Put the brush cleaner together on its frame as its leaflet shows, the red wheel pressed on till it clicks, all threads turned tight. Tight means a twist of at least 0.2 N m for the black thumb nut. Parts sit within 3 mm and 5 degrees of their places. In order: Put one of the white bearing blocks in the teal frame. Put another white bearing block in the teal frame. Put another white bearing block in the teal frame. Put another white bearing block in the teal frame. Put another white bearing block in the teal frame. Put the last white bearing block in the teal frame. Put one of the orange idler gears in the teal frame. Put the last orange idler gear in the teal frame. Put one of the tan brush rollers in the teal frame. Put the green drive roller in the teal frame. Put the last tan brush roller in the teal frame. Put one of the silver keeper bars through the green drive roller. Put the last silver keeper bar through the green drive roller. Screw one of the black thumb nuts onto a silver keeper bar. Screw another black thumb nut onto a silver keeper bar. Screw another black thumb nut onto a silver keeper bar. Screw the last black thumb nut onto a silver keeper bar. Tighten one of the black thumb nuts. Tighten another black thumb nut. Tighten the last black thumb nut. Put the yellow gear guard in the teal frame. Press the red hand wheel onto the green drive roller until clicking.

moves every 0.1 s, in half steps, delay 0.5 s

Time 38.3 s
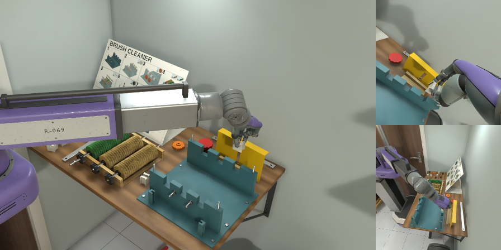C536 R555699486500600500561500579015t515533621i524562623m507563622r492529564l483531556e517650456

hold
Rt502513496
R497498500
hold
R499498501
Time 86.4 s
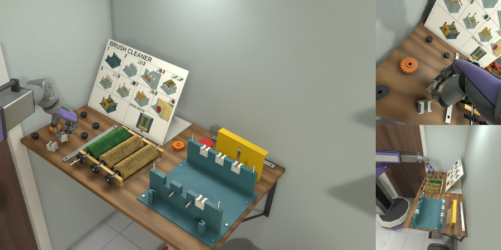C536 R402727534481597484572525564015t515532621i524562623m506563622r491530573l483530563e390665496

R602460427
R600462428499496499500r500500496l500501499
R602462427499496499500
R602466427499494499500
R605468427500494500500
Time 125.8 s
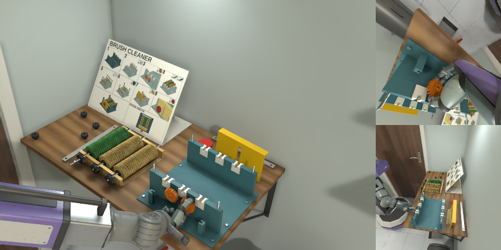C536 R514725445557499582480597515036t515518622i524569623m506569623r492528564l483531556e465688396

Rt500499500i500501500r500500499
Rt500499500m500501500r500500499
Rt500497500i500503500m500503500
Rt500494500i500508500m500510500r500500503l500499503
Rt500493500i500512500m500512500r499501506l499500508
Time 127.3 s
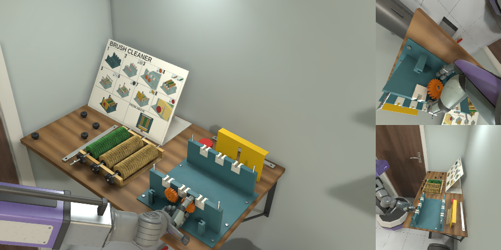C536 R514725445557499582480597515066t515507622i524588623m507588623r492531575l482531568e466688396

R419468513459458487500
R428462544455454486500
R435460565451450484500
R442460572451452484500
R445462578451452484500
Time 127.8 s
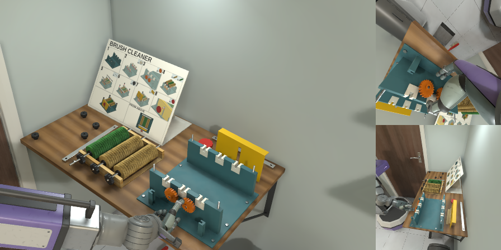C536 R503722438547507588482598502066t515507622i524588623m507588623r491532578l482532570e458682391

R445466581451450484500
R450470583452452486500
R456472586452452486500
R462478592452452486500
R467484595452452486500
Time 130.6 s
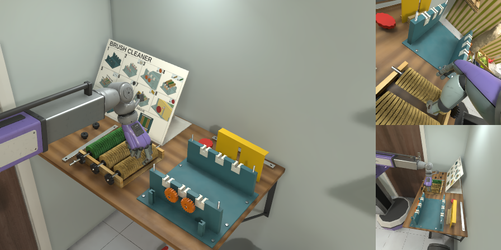C536 R473721501480597516573526437066t515507622i524588623m507588623r491532578l482532570e445662487

R497510500503500500500
hold
hold
hold
Rt500503500i500494500m500496500
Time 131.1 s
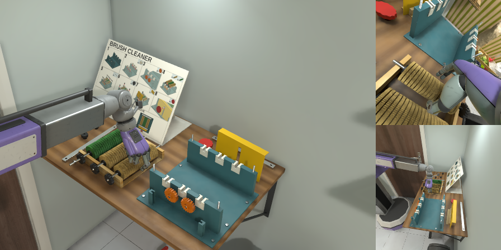C536 R470732503481597516573525436066t515507622i524588623m507588623r491532578l482532570e443672489

Rt500507500i500492500m500493500
Rt500510500i500493500m500495500
Ri500494500m500495500
Rt500496500i500497500m500495500
Rt501501500i499496500m500498500
Rt501510498i499493500m500496499r500499496l501500497
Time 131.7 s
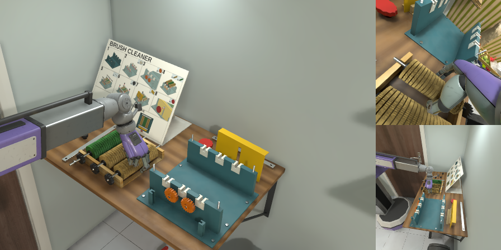C536 R470732503481597517573526437062t515508622i524585623m507586623r491532578l482532570e443672488

Rt501520497i499489499m500492498l502499496
R499486499i499489499r500499496
R500464497t501521496i499485498m499489498r500499496l502499496
R501440499r500499496l501499496
R504424496m499489498r500499496l501499496
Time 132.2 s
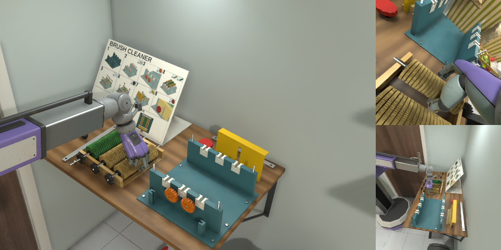C536 R470732503481597517573526437052t515511622i524578623m506579623r491532578l482532570e443672488

R513414490499500499500m500490498r500499496l501500496
R531402480499498499500t502519496i499487499m500491498r500499496
R554402469499498499500t502517497i499488499m500492499r500499496l500500498
R574414458497498497500t502516497i499489499m500493499r500499496l500500498
R589430448497498497500t501515497i499490499r500500496
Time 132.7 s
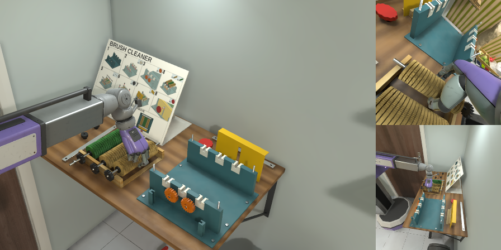C536 R470725503481597517573526437049t515513622i524577623m506578623r492530572l483530563e443663488

R596446443497498497500t501513498i499491499m500494499r500500496l500501499
R603460439499498496500t501512498l500501499
R606472439499498496500t501511498m499495499r500500497
R608482438497498497500
R608492438497498497500
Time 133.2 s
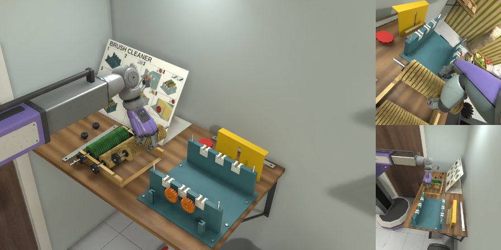C536 R482703496482597515574524437049t515513622i524577623m507578623r492528567l483530558e454646482

R608502438499498496500t500511498
R608510438497498494500
R605522438
R598534442499498496500
R578546453
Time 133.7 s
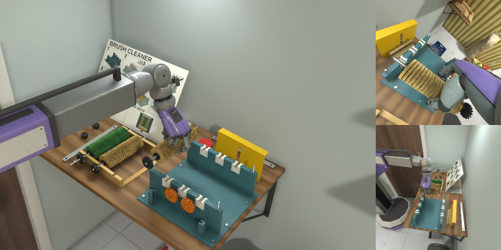C536 R509695481483598513576521438049t515513622i524578623m506578623r492529564l483531556e477641471

R548554472
R521544487500500497500
R506522494
hold
hold
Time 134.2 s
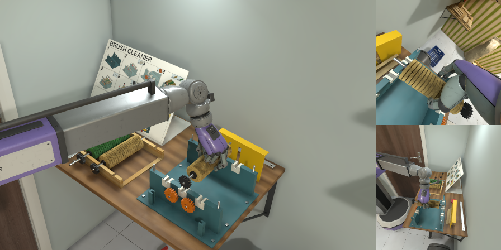C536 R535701466485598511577519439049t515513622i524578623m506578623r492529564l483531556e499647460

hold
hold
hold
R497496500
hold
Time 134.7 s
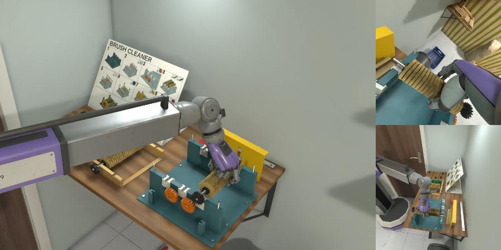C536 R540709463486598511577518439049t515513622i524578623m506578623r492529564l483531556e501653459

R497496500
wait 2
R499504499
R499512499
R500518500
R500522500
R499524499
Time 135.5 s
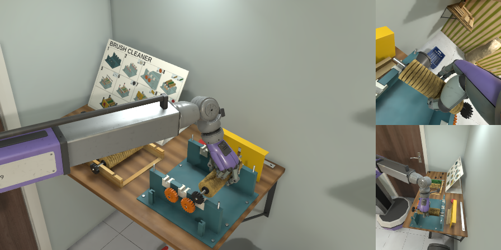C536 R540709464486598511577518439049t515513622i524578623m506578623r492529564l483531556e501653459

R497522497
R499512499
R499502499
hold
hold
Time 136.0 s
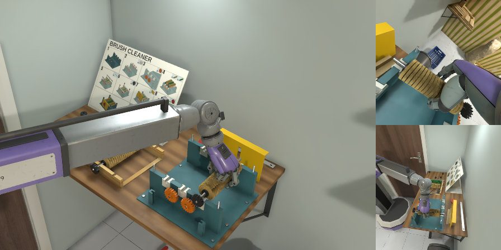C536 R540713464486598511577518439049t515513622i524578623m506578623r492529564l483531556e501657459

R499500499t500506499i500495500m500497499r500500499
Rt499500500i500501500m500501500r500499500
Rt500499500r499500500
Rt500499500r500501500
Rt500499500i500501500m500501500r500501500
Rt500499500
Rt500495500i500505500m500505500
Rt500493499i500508500m500508500r500500505l500500502
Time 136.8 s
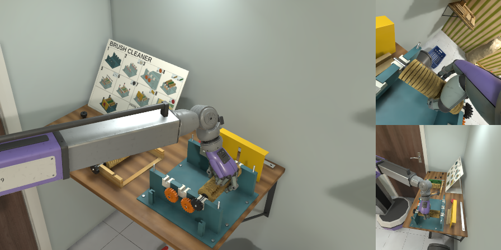C536 R540716464486598511577518439052t515512623i524579623m506580623r492528565l483531556e501659459

Rt500496500r500499506l500500509
Rr499501509l500500506
Rt500502500r499501505l500500507
Rr500501503l500500505
R499496499r500501503l500501503
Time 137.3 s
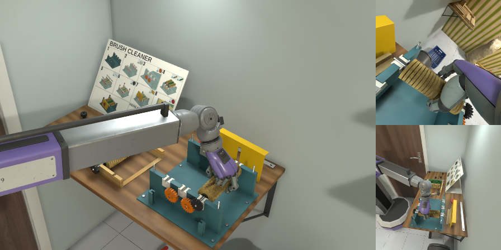C536 R540716464486598511577518439062t515507622i524584623m506584623r492529566l483531557e501659459

R497496500l500501503
R497482500r500501502
R501456496500498500500r500501502l500501502
R490436504500484500500l500501502
R466426520499462501500l500501502
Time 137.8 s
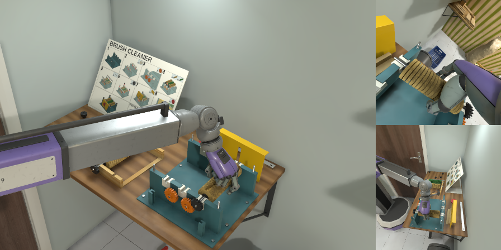C536 R540716464486598511577518439066t515507622i524588623m506588623r492530575l483531567e501659459

R436436541499442501500
R418458554499432501500
R409476559499428501500l500500501
R409488559499428501500
R412496557499430501500
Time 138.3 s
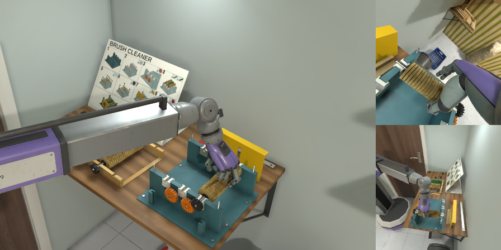C536 R537705466485598509584518449065t515507622i524588623m506588623r492531578l482532569e498650459

R412502557497428503500
R418504554497428503500
R418508554499426504500
R419508552500428503500
R418510551500428503500
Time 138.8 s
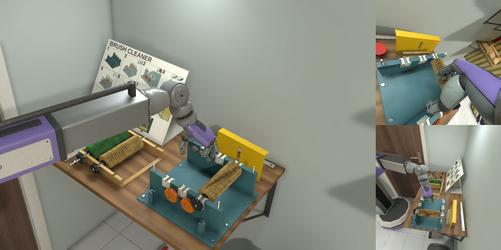C536 R516699480482598496598518506065t515507622i524588623m506588623r492531579l482532570e477645461

R421512551499428504500
R419514552499428504500
R421514551499430504500
R419514549499428504500
R419516549499428504500
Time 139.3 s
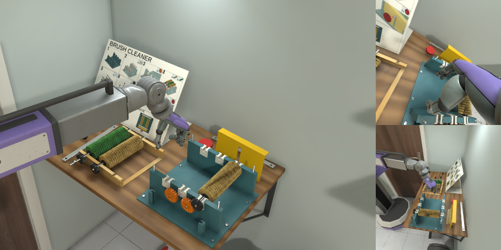C536 R495701493488598483576520562065t515507622i524588623m506588623r492531579l482532570e464646464

R418518551499428504500
R417520552499428504500
R415520551499428504500
R414522552499428504500
R411526555499428504500
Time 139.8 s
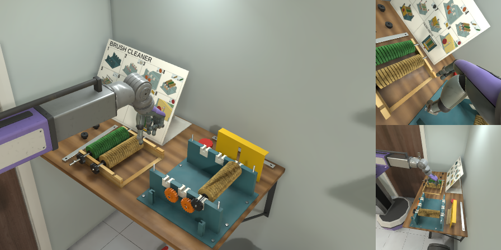C536 R476705506499597476525524594065t515507622i524588623m506588623r492531579l482532570e456649472

R411530555497430503500
R408534555497430503500
R418540548499438504500
R442548533499454504500
R470540516497474503500
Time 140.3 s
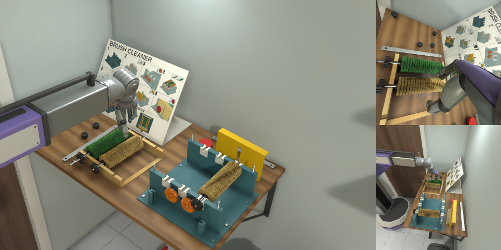C536 R455710520512597478464525590065t515507622i524588623m506588623r492531579l482532570e447653487

R490522504
R497504500501498501500
R500498497
hold
hold
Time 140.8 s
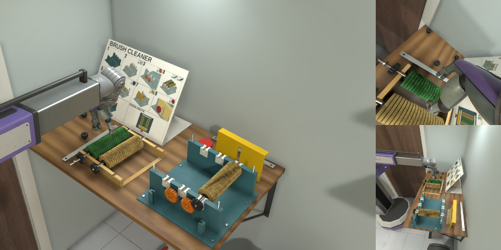C536 R438721530520596483428527564065t515507622i524588623m506588623r492531579l482532570e438662502

hold
R501498496
hold
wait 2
R507518493
R511538489
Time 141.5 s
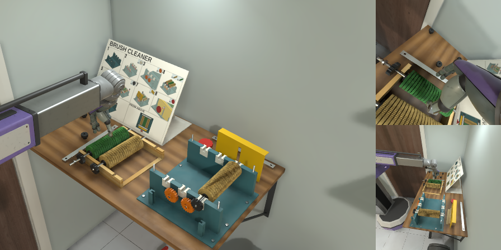C536 R438722530520597483427526563065t515507622i524588623m506588623r492531579l482532570e438663502

R513550487
R510546487
R506530492
hold
hold
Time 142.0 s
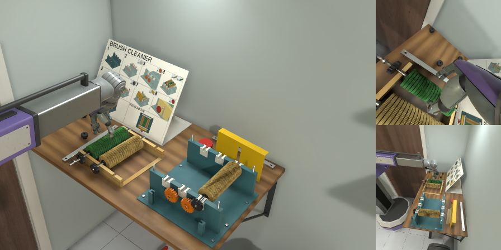C536 R439726529519597483427526563065t515507622i524588623m506588623r492531579l482532570e439666501

hold
Rt500504500i500497500m500497500
Rt500507500i500494500m500493500
Rt500510500i500491500m500490500
Rt500502500i500496500m500495500
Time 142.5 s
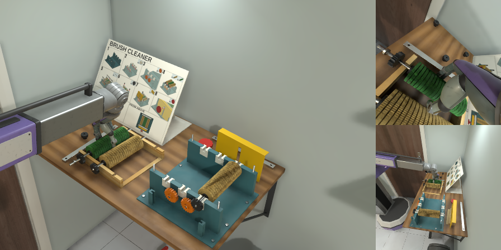C536 R440732528520597483427526563065t515507622i524588623m506588623r492531579l482532570e440672501

Rt500496500i500496500m500496500
Rt501500500i500499500r500500499
Rt501510499i499495500m500493499r500499496l501499498
R501498496t501519497i499491500m500490498l501499496
Rt501519496i499491499m500489497r500499496l502499496
Rt501521496i499488499m500486497r500499496l502499496
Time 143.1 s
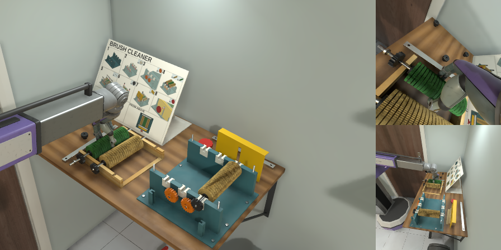C536 R440732528520597483427526563054t515511622i524580623m506580623r492531579l482532570e440672500

R500486497t502520496r500499496l501499496
R500462497r500499496l501499496
R503440497499500499500t501519496r500499496l501499496
R507426493t501518496i500491499m499488497r500499496l501500497
R523420483496498496500t501516497i500492499m499490497r500499496
R550418467496498493500t501514498i500493500m500491498r500499496l500501498
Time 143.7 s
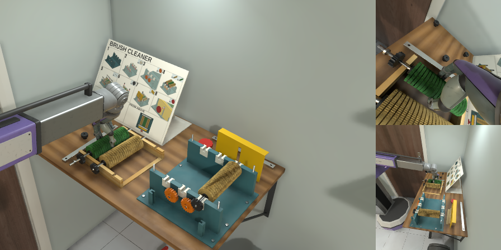C536 R440732528520597483427526563049t515514622i523579623m506579623r492530574l484531565e440671500

R574424455493498490500t500513498i499493500r500499496
R588438443492500489500t500512498m500491498r500500496l500501499
R596450438489500489500t500511498i499494499m500492498l500501499
R600460436489498489500t501517497i499491499m499489498
R600468436490498487500t501521496i499489499m499487497r500501498
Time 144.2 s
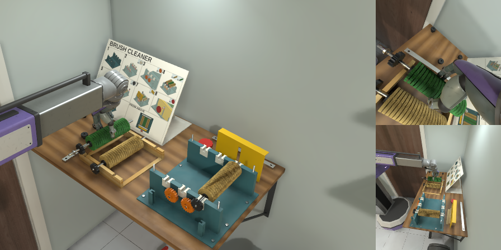C536 R444717526522596482427529562049t515514622i524578623m506578623r492528569l484530559e443656499

R603472434490498487500t500518496i500491499m500489497r500501498
R605478432490498487500t500515497i500492499m500490497
R606484434489498486500t500513498i500493500m500492498r499500498
R603488434489498486500t500512498i499494500
R605490432489498486500t500511498
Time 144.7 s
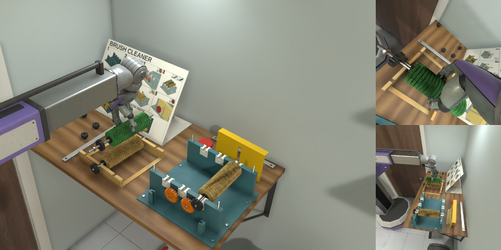C536 R467704512530592475429540559049t515514622i523578623m506578623r492528565l483531557e459645490

R606496431490498487500
R606502434490498487500t500513498i500493499m500491498
R605510435492498489500t501519496i500490499m500488497
R600520436492498489500
R583534445493500490500t501516497i499491500m499489498
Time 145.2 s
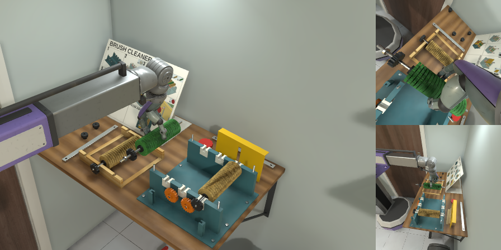C536 R493699495540586468433552554049t515514622i524578623m506578623r492529564l483531556e478642480

R555546465494500492500t501514498i499492500m499490498
R527542482t501513498i499493499m499491498
R508522494t500510498i500495499m500493498
Rt501516497i499492499m500489497
R499498499t501515497
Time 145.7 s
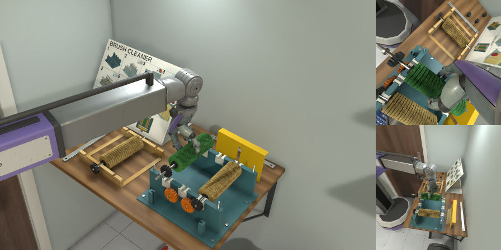C536 R520702478548579462438561549049t515514622i524578623m507578623r492529564l483531556e496646471

R499498499m500489498
Rt501514498m500490498
hold
R497496500t500513498
Ri500493500
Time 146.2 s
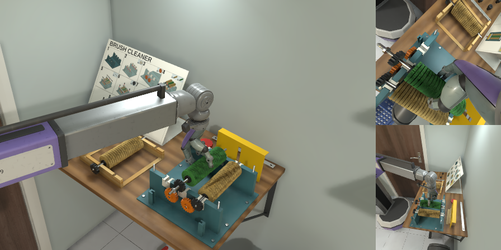C536 R525709475550577460440564547049t515514622i524579623m506578623r492529564l483531556e499651470

hold
Rm499491498
Rt500512498
hold
R499498499
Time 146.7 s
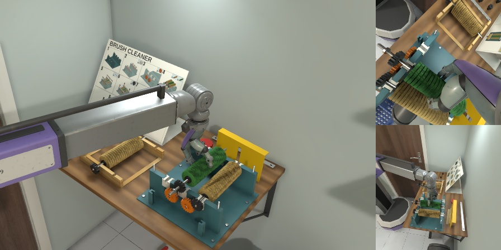C536 R525709475550577460440564547049t515514622i524578623m506578623r492529564l483531556e498651470

R497504500501498499500
R497512500
R499518499
R499522499501500499500
R499524499
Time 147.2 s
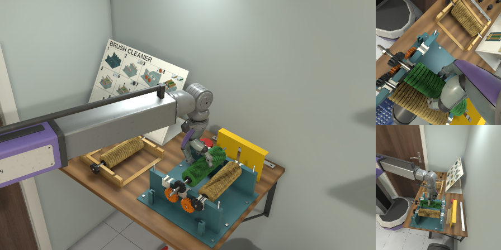C536 R525709475550577460440564547049t515514622i524578623m506579623r492529564l483531556e498652470

R497524497
R499514499
hold
hold
R499498499
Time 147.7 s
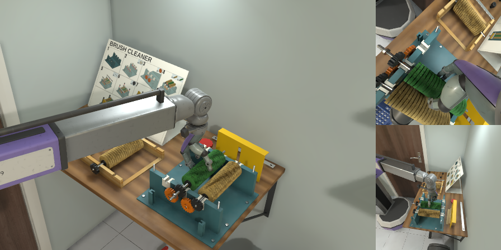C536 R525715475552577462440564548049t515514622i524578623m506579623r492529564l483531556e498656469

hold
Rt500506499i500497500m500496499r500500499
Rt500501500i500501500m500501500r501500500l501500500
Rt500499500r499500500l499500500
Ri500501500m500501500r499500500l499500500
Rt500499500i500501500m500501500l500500501
Rt500499500i500501500m500501500l501500500
Rt500495500i500505500m500505500l501500501
Rt500493500i500508500m500508500r500500503l501499505
Rt500496500r500502509l500499508
Rl500500506
Rr500501506l500500504
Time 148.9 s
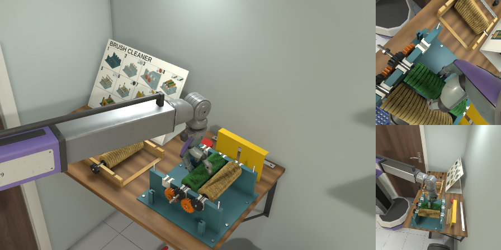C536 R525717475552577462440564548053t515512622i524580623m506580623r491529565l482531556e498658469

Rt500501500r500501505l500502507
R492488503
R480470511l500502505
R462456524
R441452537501500501500l500500502
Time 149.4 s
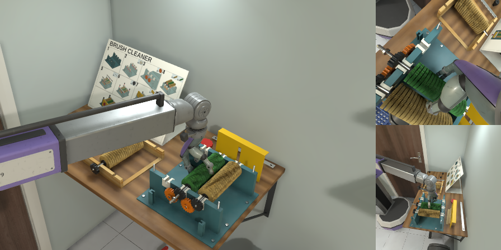C536 R525717475552577462440564548067t515506622i524588623m506588623r491530573l482531563e498658469

R421460548503502506500
R405476555503502506500
R398492559504502507500
R394500561504502507500
R397504561504504507500
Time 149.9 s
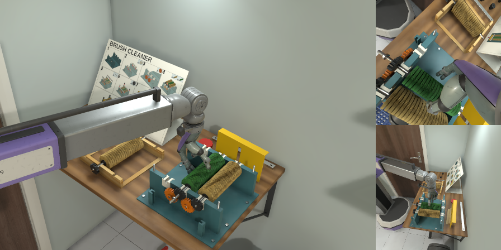C536 R520711479552577462440564548066t515507622i524588623m506588623r491531578l482532569e491652473

R395510562504504507500
R394514561504502507500
R394518561506502508500
R397520558507502507500
R397522558506502506500
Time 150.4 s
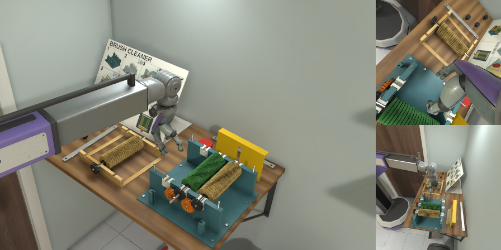C536 R496707493547580463438560550066t515507622i524588623m506588623r491531578l482532570e472649484

R400526558504502507500
R401530557504502507500
R422536541504502507500
R453542521504502504500
R483536506
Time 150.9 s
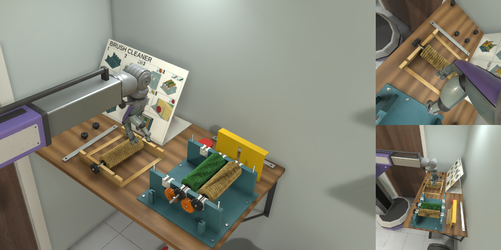C536 R469712509542584465436555554066t515507622i524588623m506588623r491531578l482532570e451653495

R494520500
hold
hold
hold
hold
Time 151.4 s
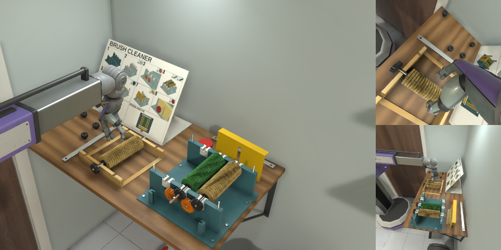C536 R450721520538586467435551556066t515507622i524588623m506588623r491531578l482532570e439662502

hold
R501498496
hold
R501496496
hold
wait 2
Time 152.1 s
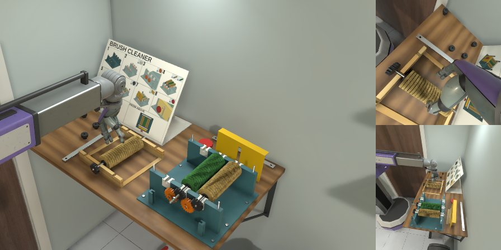C536 R450723520538586467435550557066t515507622i524588623m506588623r491531578l482532570e439662502

R510518490
R518538482
R524548479
R521544482
R513526487
hold
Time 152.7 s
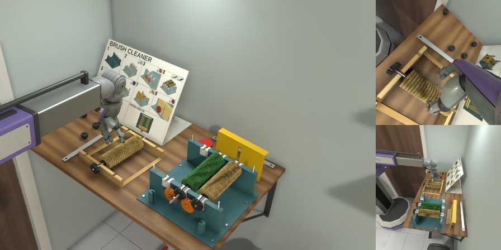C536 R450723520538586467435550557066t515507622i524588623m506588623r491531578l482532570e439663502

hold
hold
Rt500503500i500499500m500497500
Rt500507500i500496500m500493500
Rt500510500i500492500m500490500
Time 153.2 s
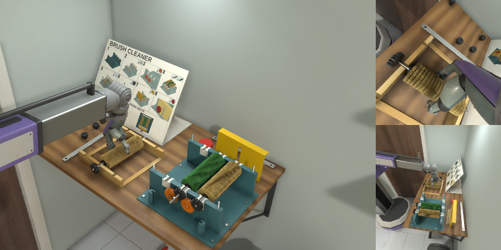C536 R455733516538587467434550556066t515507622i524588623m506588623r491531578l482532570e443671499

Ri500491500m500495500
Rt500499500i500496500m500496500
Rt500495500i500501500m500499500
Rt501504499i499498500m500495499r500500498l500500499
Rt501514498i499493500m500491498r500499496l501499497
R500498497t502520496i499490499m500488497l502499496
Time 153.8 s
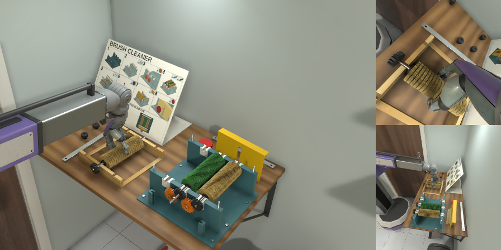C536 R455733516538586467435550557052t515513623i524581623m506581623r491531578l482532570e443671499

Rr500499496l502500496
R500484497t501521496i499489499m500486497r500499496l502500496
R500460497i499489499m500486497r500499496l501499496
R507438493r500499496l501499496
R518428487t501520496r500499496l501499496
R544426476497498497500t501519496i499491499m499488497r500499496
